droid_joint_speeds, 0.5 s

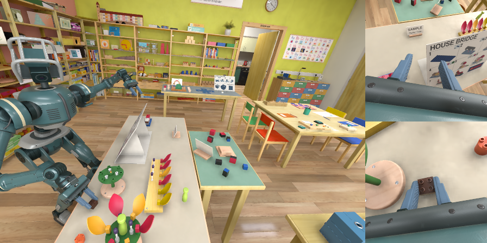R joints 28 43 -25 98 -146 62 23, 596 -316 22, 71 5 -71, 6 -100 -2, 30. L joints 75 100 -42 121 -84 70 17, 415 410 329, 74 -11 -67, -15 -99 -1, 56. Torso joints 268. Base. Camera 1072 -661 695, -22 87 -44, 96 28 9

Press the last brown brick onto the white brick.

[-0.07, 0.11, 0.07, 0.23, 0.05, 0.11, 0.08, 1.00, 0.00, 0.00, 0.00, 0.00, 0.00, 0.00, 0.00, 0.50, 0.000, 0.000, 0.000, 0.000]
